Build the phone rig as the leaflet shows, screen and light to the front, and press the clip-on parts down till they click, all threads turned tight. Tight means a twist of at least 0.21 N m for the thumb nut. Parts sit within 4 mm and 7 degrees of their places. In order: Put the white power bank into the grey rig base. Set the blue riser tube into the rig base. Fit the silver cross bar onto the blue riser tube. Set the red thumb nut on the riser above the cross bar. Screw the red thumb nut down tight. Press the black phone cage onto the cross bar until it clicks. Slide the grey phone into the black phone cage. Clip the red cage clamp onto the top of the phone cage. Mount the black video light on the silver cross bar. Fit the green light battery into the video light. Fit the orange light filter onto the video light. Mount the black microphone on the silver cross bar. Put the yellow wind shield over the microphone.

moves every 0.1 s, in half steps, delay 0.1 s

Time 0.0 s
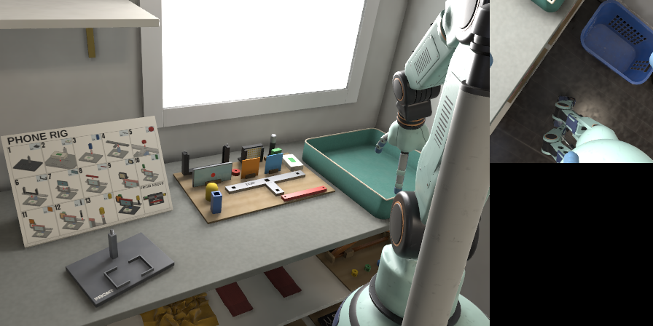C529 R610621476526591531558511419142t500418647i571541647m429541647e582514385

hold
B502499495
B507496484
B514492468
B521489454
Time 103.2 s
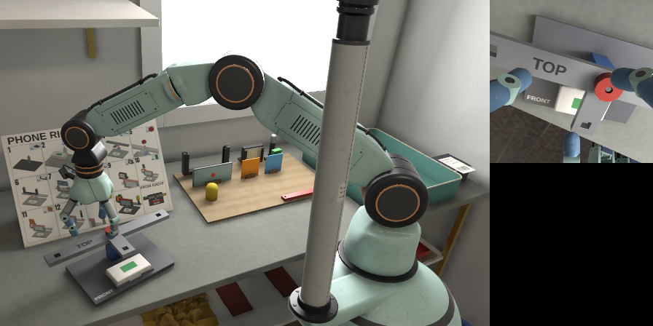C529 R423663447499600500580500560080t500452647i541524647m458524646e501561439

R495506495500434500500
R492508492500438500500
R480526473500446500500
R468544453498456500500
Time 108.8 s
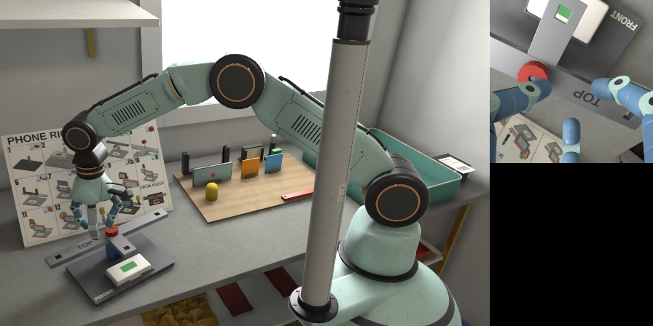C529 R424663447500600500435500424041t500471646i525514646m475514647e502561439

R500500502500436500500
R500500500500436500500
R502500500500436500500
R501500502500434500500
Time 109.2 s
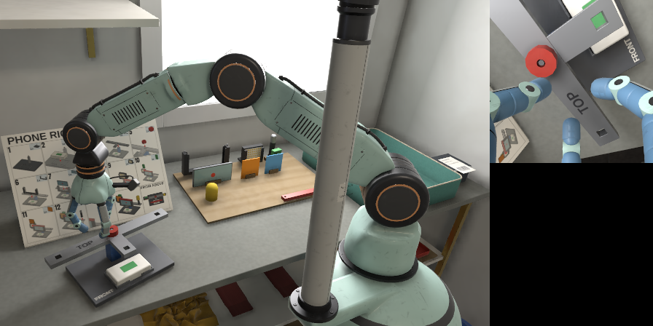C529 R424663447500600500478500402041t500471646i525514646m475514647e502560439

R501500502500434500500
R504498507500436500500
R509498514500436500500
R513498524500436500500
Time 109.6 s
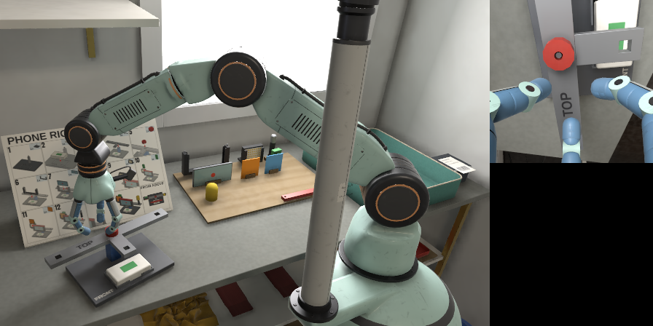C529 R425663449500600500528500404042t500471646i525514646m475514647e502560440

R516496526500438500500
R516498526500442500500
R513502524500450500500
R508508518500462500500
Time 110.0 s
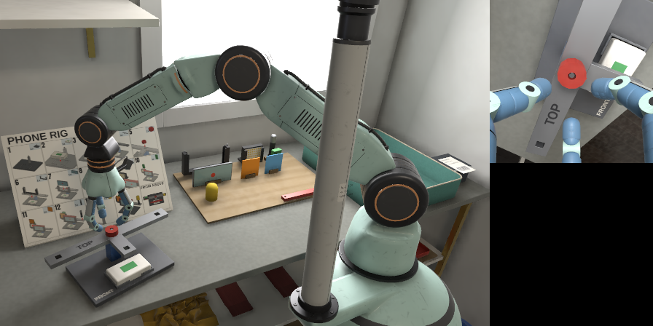C529 R428663454499600500563500422042t500471646i525514646m475514647e504558442

R506514512500476500500
R503512505500490500500
R502504500
hold
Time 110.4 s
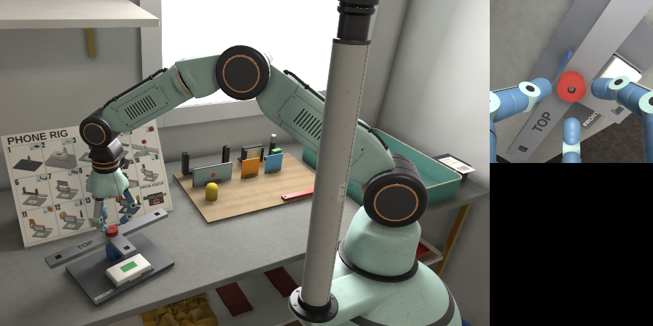C529 R429665456499600500574500433042t500471646i525514646m475514647e504558443

hold
R498514500
R498528501502500500500
R500530502
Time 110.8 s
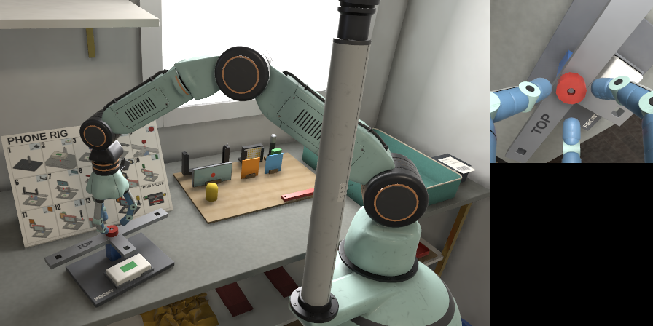C529 R429668456499600500574501432042t500471646i525514646m475514647e503559444

R500524500
R500512500
hold
hold
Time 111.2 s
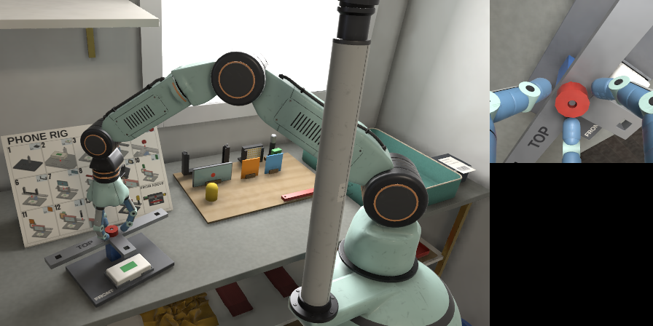C529 R429671456499600501574501432042t500471646i525514646m475514647e503561444

Rt500504500i496498500m504497500
hold
Rt500505500i496498500m504497500
Rt500504500i496497500m505498500
Rt500504500i496497500m505498500
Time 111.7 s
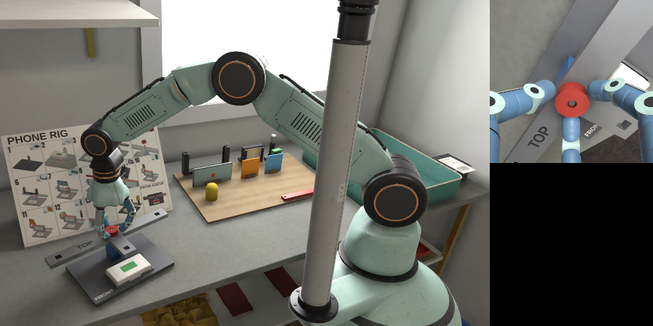C529 R429671456499600501574501432032t500476646i521512646m479511647e503561444

Rt500504500i496497500m505498500
Rt500504500i499500500m501500500
Rt500503499i495498498m505497498
Rt500508496i488493494m513493493
Rt500513493i482489490m520489489
Rt500514493i481489489m520488488
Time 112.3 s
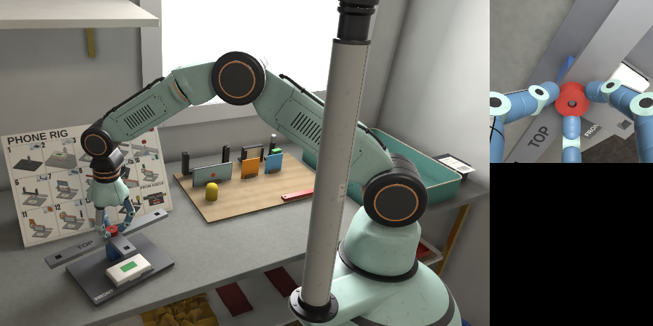C529 R429671456499600501574501432026t500479646i518510646m482510647e503561444

hold
Ri482490490m519489489
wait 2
R500500500500542500500
R500500500500586500500
R500500500500600500500
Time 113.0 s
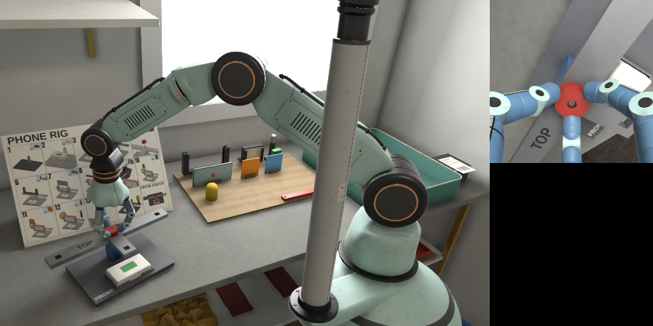C529 R429671456499600501557501418025t500480646i518509646m483511646e503561444

R500500500500602500500i481492490
R500498500500602500500
R498498500500604500500
R498500500500604502500
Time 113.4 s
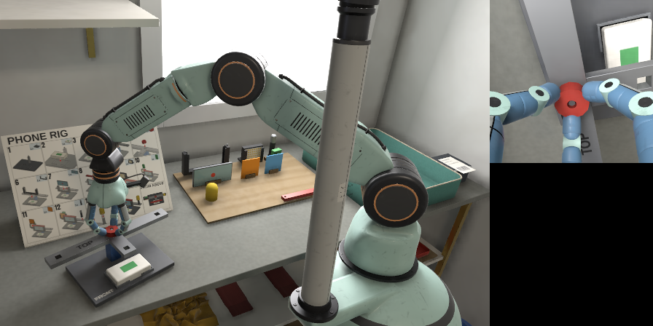C529 R429671456500600500483500401025t500480646i518509646m483511646e502561444

R498500500500602502500
R498498500500602500500
R498498500500604500500
R498500500500602502500i480493490m518488490
